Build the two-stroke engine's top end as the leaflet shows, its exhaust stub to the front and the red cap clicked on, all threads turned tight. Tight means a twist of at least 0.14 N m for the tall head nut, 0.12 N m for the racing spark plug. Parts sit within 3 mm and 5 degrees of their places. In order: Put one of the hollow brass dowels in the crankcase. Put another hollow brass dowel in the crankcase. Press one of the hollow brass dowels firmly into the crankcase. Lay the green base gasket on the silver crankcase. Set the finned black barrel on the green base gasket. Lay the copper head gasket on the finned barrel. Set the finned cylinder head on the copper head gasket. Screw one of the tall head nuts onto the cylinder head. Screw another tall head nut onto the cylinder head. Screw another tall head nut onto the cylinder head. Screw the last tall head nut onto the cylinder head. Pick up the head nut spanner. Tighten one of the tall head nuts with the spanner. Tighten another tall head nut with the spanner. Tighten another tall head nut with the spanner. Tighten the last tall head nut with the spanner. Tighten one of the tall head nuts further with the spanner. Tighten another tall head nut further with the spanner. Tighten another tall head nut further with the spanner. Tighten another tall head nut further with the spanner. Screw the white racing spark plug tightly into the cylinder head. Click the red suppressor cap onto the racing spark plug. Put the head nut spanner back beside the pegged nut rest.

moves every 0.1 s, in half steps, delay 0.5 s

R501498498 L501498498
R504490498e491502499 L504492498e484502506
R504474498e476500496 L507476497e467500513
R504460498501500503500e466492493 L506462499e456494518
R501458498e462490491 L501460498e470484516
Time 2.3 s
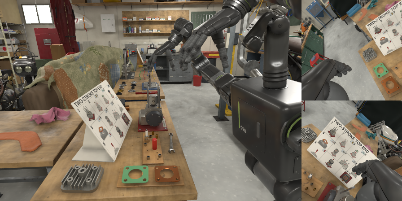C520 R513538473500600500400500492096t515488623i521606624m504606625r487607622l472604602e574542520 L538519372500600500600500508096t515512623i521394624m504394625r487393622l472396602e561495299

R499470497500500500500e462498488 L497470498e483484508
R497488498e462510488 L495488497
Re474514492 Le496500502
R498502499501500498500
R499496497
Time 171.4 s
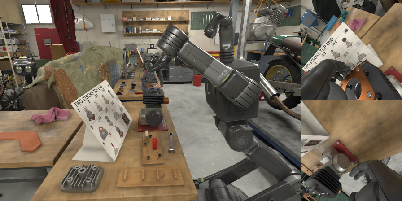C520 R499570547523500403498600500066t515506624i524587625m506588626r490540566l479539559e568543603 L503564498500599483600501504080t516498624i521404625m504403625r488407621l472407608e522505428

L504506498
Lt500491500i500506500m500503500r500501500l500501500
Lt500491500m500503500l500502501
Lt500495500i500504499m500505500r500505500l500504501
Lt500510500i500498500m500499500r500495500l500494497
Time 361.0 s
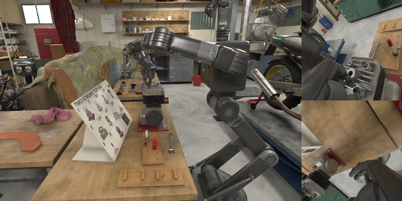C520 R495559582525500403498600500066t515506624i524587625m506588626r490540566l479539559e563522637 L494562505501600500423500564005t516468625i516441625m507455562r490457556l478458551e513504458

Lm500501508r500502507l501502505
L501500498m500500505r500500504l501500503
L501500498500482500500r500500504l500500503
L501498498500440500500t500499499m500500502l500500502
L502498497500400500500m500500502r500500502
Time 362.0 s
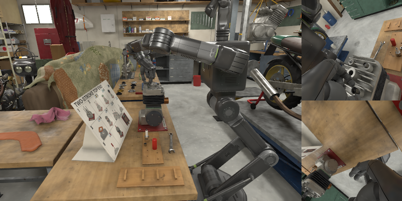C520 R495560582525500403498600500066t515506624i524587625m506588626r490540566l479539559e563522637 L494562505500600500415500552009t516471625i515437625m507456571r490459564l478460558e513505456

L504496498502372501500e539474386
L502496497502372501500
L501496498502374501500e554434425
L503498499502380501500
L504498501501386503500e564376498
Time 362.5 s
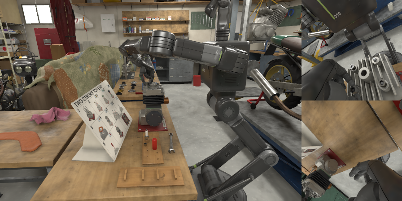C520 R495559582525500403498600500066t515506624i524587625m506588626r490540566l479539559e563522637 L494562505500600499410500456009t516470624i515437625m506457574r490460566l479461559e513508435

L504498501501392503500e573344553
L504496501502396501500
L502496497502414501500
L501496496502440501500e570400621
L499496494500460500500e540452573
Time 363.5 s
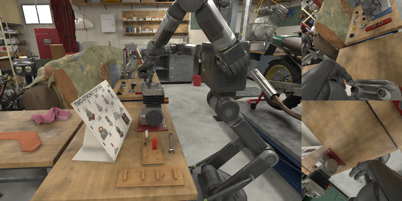C520 R496560583525500403498600499066t515506624i524587625m506588626r490540566l479539559e562523637 L494562505500600500561500421008t516470624i515437625m506457574r490460566l479461560e542463436

L503496499502470501500e496504499
L501498498500450500500e479516488
L499500497500418500500e461530490
L499498497500392500500e448540513
L501498498500378500500e435552531
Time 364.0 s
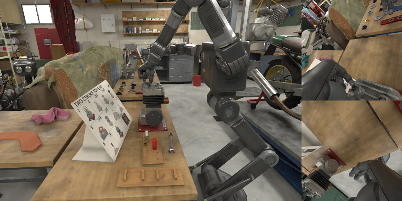C520 R495559582525500403498600500066t515506624i524587625m506588626r490540566l479539559e562522637 L494562504500600500578499437009t516470624i515436625m506457574r490460566l479461560e545459444

L503498499500374500500e426568541
L503500499500374500500e420586547
L502500497500374500500e432582557
L502500497498374499500e449572564
L504500498498372499500e450582555
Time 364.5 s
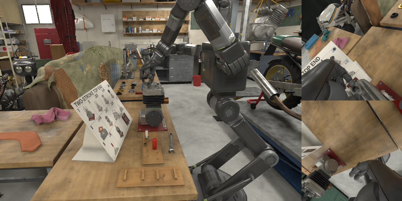C520 R495559582525500403498600500066t515506624i524587625m506588626r490540566l479539559e562523637 L494562505500600500599500483009t516470624i515436625m506457574r490460566l479461560e540463443

L504500501498374499500t500495499i501505499m500500499r500500499l500499499e441612537
L502500497498400499500t499500500i500501500m500499500r500500501l500499500e450602517
L502502494498444499500t500495499i501505499m500500499r500500499l500500499
L503500495500480500500t500491498i501509497m500500497r500500497l501500497
L504498498t501488497i501512496
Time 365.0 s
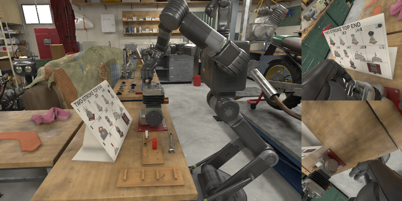C520 R495559582525500403498600500066t515506624i524587625m506588626r490540566l479539559e562522637 L494562505500600501566500575009t516470624i515436625m506457574r490460566l479461560e524480454

Lt501491498i501506498m500500497r500500497
L502500497t501490497i502508498m500500497r500500497l501499498e496512499
L502500497t501489496i502509497m500500497l500499498e494516498
Li501510497m500500497r500500497l500500498
L502500497500524500500t501488497m500500497l500500498e504488501
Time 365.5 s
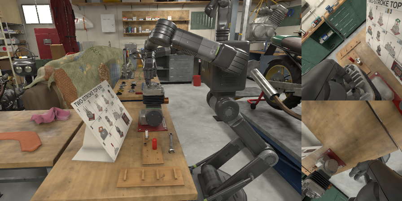C520 R495560582525500403498600500066t515506624i524587625m506588626r490540566l479539559e562522637 L494562505500600500504500600003t515467623i516442624m506457573r490460564l479461558e516496458

L502500497502568501500m500500497r500499497l500499498e515460486
L502498497502606501500
L502498497500624500500t500489496m500499497l500499498
L502500497500626500500r499499499e510480422
L502500497500626500500
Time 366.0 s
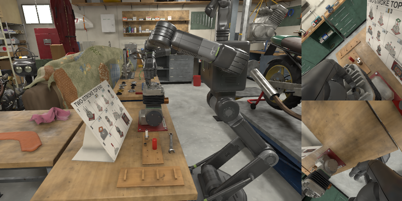C520 R495560582525500403498600500066t515506624i524587625m506588626r490540566l479539559e563522637 L494562505500600500505500600002t516466623i517443624m506456568r490460560l479460554e515498457

L502500497500626500500
L504500498500628500500i502511496r500498499e516512385
L504500498501628498500
L504500498501628498500
L504500498503620499500e524542398
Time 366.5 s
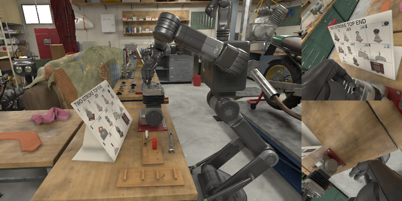C520 R495559582525500403498600500066t515506624i524587625m506588626r490540566l479539559e562522637 L494562505500600500573500568002t516465624i516442624m506455563r490459557l478459551e518491447

L502498497503608499500
L502498497503600499500t499491498
L502500497503592499500
L502500497503588499500
L502500497501588498500e481588489
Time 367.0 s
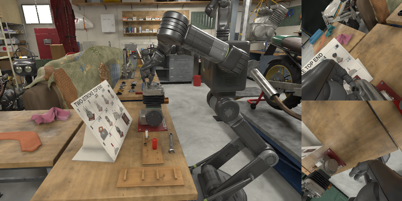C520 R495559582525500403498600500066t515506624i524587625m506588626r490540566l479539559e562522637 L494562505501600499596499472001t516464623i516441625m506455563r490457556l478459551e521495421

L502500497501594498500e469620510
L502500497501602498500e463622533
L502500497501612498500
L502500497501620498500
L502498497500624500500
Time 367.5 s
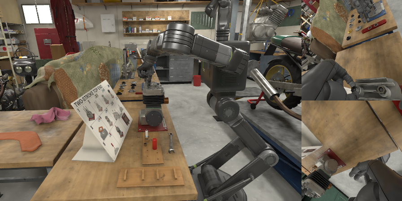C520 R495560582525500403498600500066t515506624i524587625m506588626r490540566l479539559e563522637 L494562505500600500546500411001t515464624i516441625m506455563r490457556l478459551e524504408

L504500498500626500500e461500609
L504500498500626500500
L502498497500628500500e477462615
L502498497500628500500t502490496e487434615
L502498497499626502500e498418605
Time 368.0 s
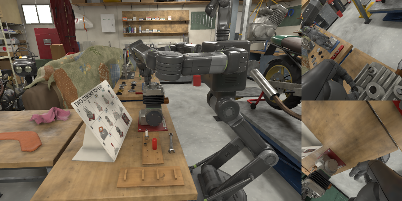C520 R495560582525500403498600500066t515506624i524587625m506588626r490540566l479539559e563522637 L494562505500600500463500407001t514464624i516441625m506455563r490457556l478459551e517526416

L502498497499626502500e507418599
L502498497499626502500e519412588
L502496497500596500500e520426567
L502498497500554500500
hold
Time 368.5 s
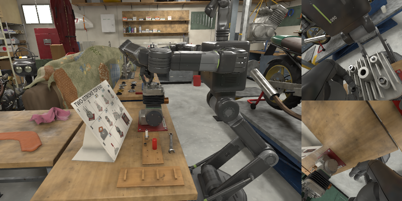C520 R495560582525500403498600500066t515506624i524587625m506588626r490540566l479539559e563522637 L494562505500600501401500484002t514465624i516442624m506455563r490457556l478459551e510521441

hold
hold
L502498497t501492498i501507498
Lt500498499i500502499
Lt500501500i500499500
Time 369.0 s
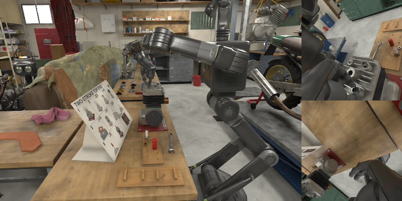C520 R495560582525500403498600500066t515506624i524587625m506588626r490540566l479539559e563522637 L494562505500600500422500563002t515466623i516443624m506455563r490457556l478459551e513504458

Lt500501500i500499500
Lt500501500i500499500
Li500499500
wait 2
L503498499500490500500
L502498497500450500500
L502498497500408500500
L501498496500380500500i500499500m500500502r500501502l500501501
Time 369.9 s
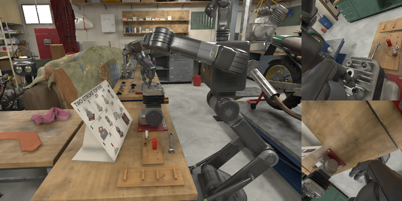C520 R495559582525500403498600500066t515506624i524587625m506588626r490540566l479539559e563522637 L494562505500600500423500564006t515468624i516441625m506455563r490457556l478459551e513504458

L502498497500374500500
L502498497500372500500l500500501
L504498498502374501500
L504498498502374501500
L503496499502374501500
L501498498502372501500m500500502r500500501l500500501e546462398
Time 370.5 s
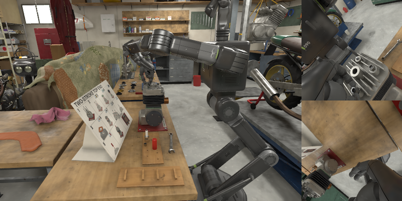C520 R495560582525500403498600500066t515506624i524587625m506588626r490540566l479539559e563522637 L494562505500600500402500521006t515469624i516440625m506455563r490457556l478459551e512507451

L501496498502374501500i499500500
L502498497502378501500m500501501e559412446
L504498498502382501500
L503498499502392501500l501501501e569354537
L504498501502398501500
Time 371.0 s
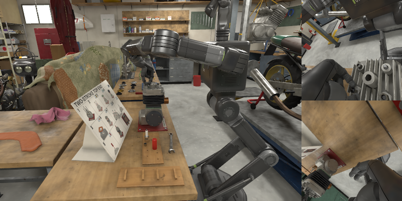C520 R495559582525500403498600500066t515506624i524587625m506588626r490540566l479539559e563522637 L494562505500600499432499427007t515468624i516439625m506455565r490458558l478459552e516506425

L501496498501410503500
L501494496501434503500e578384631
L501496496502456501500e549440584
L502498494501468498500t500501500m500500501r500501501e522476542
L502500494500472500500e514486529
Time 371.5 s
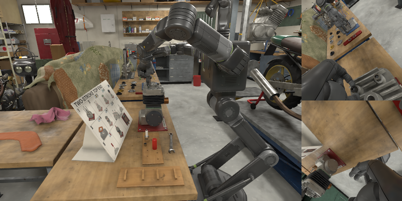C520 R495559582525500403498600500066t515506624i524587625m506588626r490540566l479539559e563523637 L494562505501600499522499403006t515468624i515438625m506456566r490458559l478459553e529485416

L499498497500472500500e511486530
L500498500500472500500e510490528
L502498501500472500500e504494515
L503498499500472500500
L501498498502462501500e487510491
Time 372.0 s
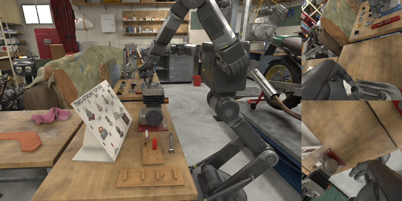C520 R496560582525500403498600499066t515506624i524587625m506588626r490540566l479539559e562523637 L494562505500600500567500426006t515468624i515438625m506457566r490458559l478460554e543461439

L499498497502432501500e471522490
L501498498500400500500e451538500
L501498498500382500500e438550523
L503498499500376500500m500500501r500500501l500500501e428564538
L503500499500374500500i500499500m500500504r500500502l501501502e422578546
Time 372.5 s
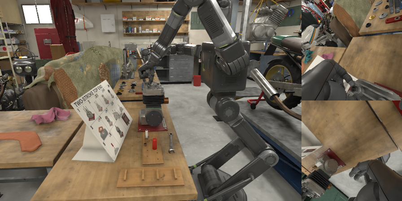C520 R495560582525500403498600500066t515506624i524587625m506588626r490540566l479539559e562522637 L494562505500600500582499443007t515469624i515438625m506457567r490459560l478460554e545459444

L504500498498374499500m500500505r500502503l501501503e440568563
L502500497498374499500t501501501i500498501m500500505r500502503l501501503e451564571
L504500498498374499500m500500504r500500504l500500504e448582559
L506500499500374500500t500496499i500504499m500500502r500499502l500500502e436610534
L504502498501384498500t500499500i500502500r500499502l500500502e440618517
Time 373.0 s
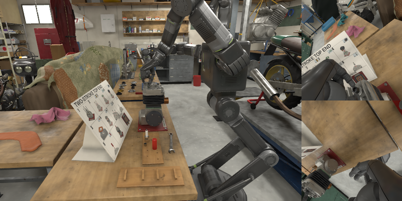C520 R495559582525500403498600500066t515506624i524587625m506588626r490540566l479539559e562522637 L494562505500600501599500516007t515469624i515438625m507457567r490459560l478460554e534468445

L501500496498424499500r500500501e463582511
L501502496498466499500
L504498498
Lt500497500i500504500
Lt500495500i500506500e497508501
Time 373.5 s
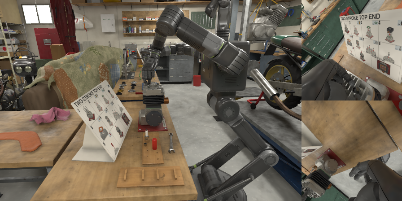C520 R495560582525500403498600500066t515506624i524587625m506588626r490540566l479539559e562523637 L494562505500600500538500593008t515469624i515437625m507457574r490460565l479461559e520487457

L499500497t500495500i501506500
L499502497t500499500i500503499
Lt501494498i501507497r500500499l500499499
Lt502488496i502512496m500500497r500500497l501500497
Lt502485495i502514495l501500497
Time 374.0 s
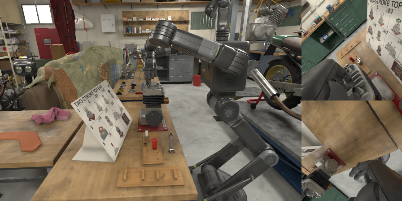C520 R495559582525500403498600500066t515506624i524587625m506588626r490540566l479539559e563523637 L494562505500600500504500600006t515469624i515439626m507457574r490460566l479461560e515497458

Lm500500497r500500497l501500497
L502498497500510500500t502485495i502514495m500500497r500500497l501500497
L502498497502550501500m500500497r500500497e510472490
L502498497502592501500m500500497r500500497l500500498
L502498497500620500500e515458447
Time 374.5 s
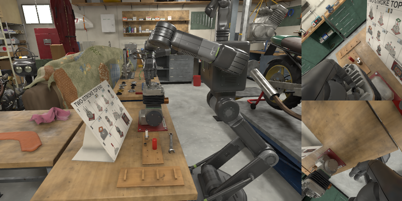C520 R495559582525500403498600500066t515506624i524587625m506588626r490540566l479539559e562523637 L494562505500600500504500600002t515466624i516443625m507457573r490460565l479461559e515499458

L502498497500626500500m500500497r500499497l500499498
L502498497500626500500
L501498498501626498500m500500497l500499498e512496401
L503498499500626500500m500499498r499499499
L504498498500626500500
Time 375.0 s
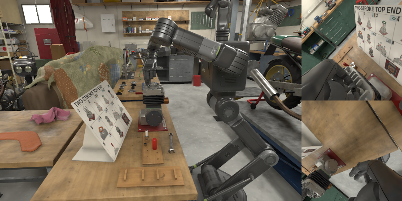C520 R495559582525500403498600500066t515506624i524587625m506588626r490540566l479539559e562523637 L494562505500600500532500595001t515465624i516443626m507457568r491460560l480461554e516495455

L504498498500626500500e523532382
L504498498501624498500t501487496i503516494m500499499r500499499l500499499
L504498498501612498500
L504498498503602499500e518538435
L504498498503594499500
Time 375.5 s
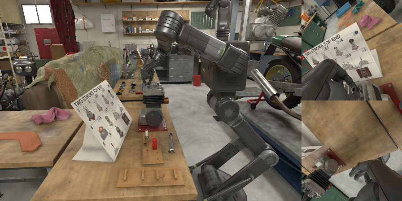C520 R495559582525500403498600500066t515506624i524587625m506588626r490540566l479539559e562522637 L494562505500600500598500521001t516465624i516443626m507456564r490459557l479460552e519492434

L504498498501590498500
L504498498501588498500e487576484
L504498498501590498500e475610497
L505498496499598497500e465626522
L505498496499608497500
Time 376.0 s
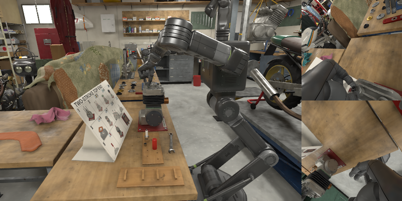C520 R495560582525500403498600500066t515506624i524587625m506588626r490540566l479539559e563522637 L494562505500600499573500432001t516464624i516442626m507455563r490458556l478459551e524500411

L505498496499618497500
L505498496499624497500
L505498496499628497500e461508607
L505498496498628499500
L505496496500626500500e472474619
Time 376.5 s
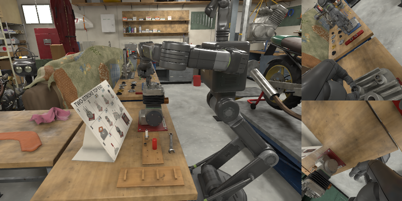C520 R495560582525500403498600500066t515506624i524587625m506588626r490540566l479539559e563523637 L494563505499600500508500400001t516464624i516441626m507455563r490458556l478459551e521519408

L505498496500628500500e484448612
L503496495500628500500e493422609
L502496497499626502500e504420600
L502496497499626502500e516412593
L502496497500612500500e520420577
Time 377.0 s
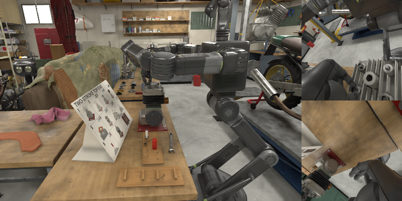C520 R495559582525500403498600500066t515506624i524587625m506588626r490540566l479539559e563522637 L494563505500600500421500439001t515464624i516442626m507455563r490458556l478459551e512527429

L502496494498572499500
hold
L501498496
L501498496502500501500
hold
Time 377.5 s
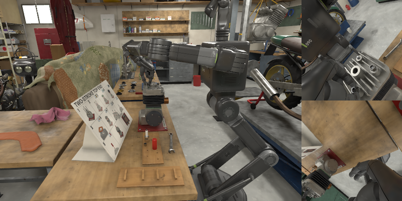C520 R495560582525500403498600500066t515506624i524587625m506588626r490540566l479539559e563523637 L494563505500600500407500536002t515466624i516443626m507455563r490458556l478459551e511511452

L502496497
Lt503487496i502512496r500499500
Lt501494498i501506498
Lt500501500i499500500r500501500
Li500499500r500501500
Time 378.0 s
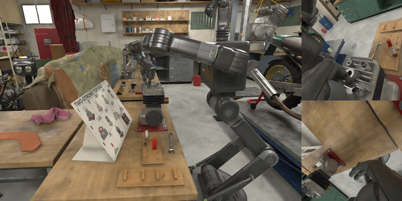C520 R495560582525500403498600500066t515506624i524587625m506588626r490540566l479539559e563523637 L494563505500600499423501564002t515466624i516443626m507455563r490458556l478459551e513505458

Lt500501500i500498500
Lt500501500i500498500
Lt500503500i499496500
Lt500503500i499495500m500502503r500500503l500501501
Lt500501500m500501503r500501504l500502505
Lt501500500m499501507r500501507l500501504
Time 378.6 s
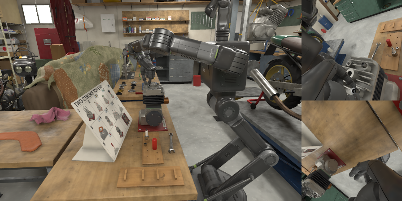C520 R495559582525500403498600500066t515506624i524587625m506588626r490540566l479539559e563523637 L494562505500600500423500564005t514468625i516442626m507455563r490458556l478459551e513505457

Lt501499500l501501506
Lm500500503r500501504
L501498498500498500500m500500502r500500502l501500504
L501498498500468500500m500500502r500500502l500500502
L501500498500424500500m500500502e496510471
L502500497500388500500m500500502
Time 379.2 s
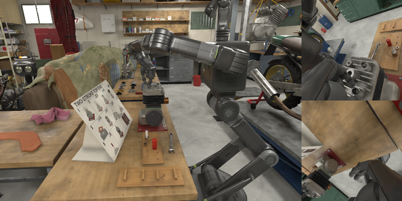C520 R495560582525500403498600500066t515506624i524587625m506588626r490540566l479539559e563523637 L494562505500600500423500564010t514471625i515436626m507456567r490459561l478460554e513505457

L501498496500374500500m500500502
L503496495500372500500m500500502
L504496498502374501500e508516386
L504496498502374501500e518506382
L504498498503374499500e529488387
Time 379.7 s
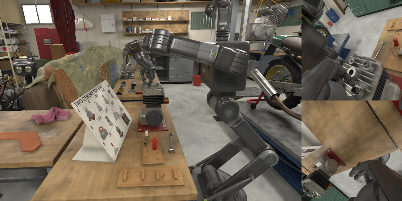C520 R495560582525500403498600500066t515506624i524587625m506588626r490540566l479539559e563523637 L494562505500600500412500547009t515470625i515436626m506457572r490460566l479461560e512506455

L502496497502372501500
L502498497502372501500e550444413
L501496498502376501500
L503496499502380501500e560396469
L504496501502388501500
